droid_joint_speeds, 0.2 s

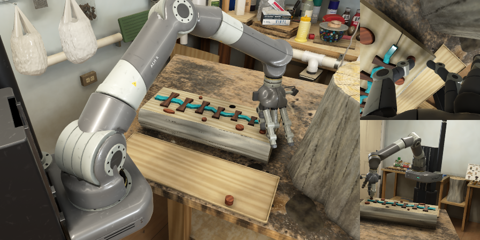R joints -32 54 -39 76 8 74 83, 700 76 147, -4 -10 -99, -37 -92 11, 29, tips 0 -25 174, 30 124 157, 0 27 178, -30 125 157. Torso joints 843. Base. Camera -34 -510 794, 43 70 -57, 85 -52 0

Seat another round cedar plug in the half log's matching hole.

[-0.04, -0.13, -0.05, 0.03, -0.09, 0.11, -0.02, 0.65, 0.000, -0.028, -0.001, 0.000, 0.000, 0.000, 0.000, 0.005, 0.000, 0.000, 0.000, 0.000, 0.000, 0.000, 0.000, -0.01]
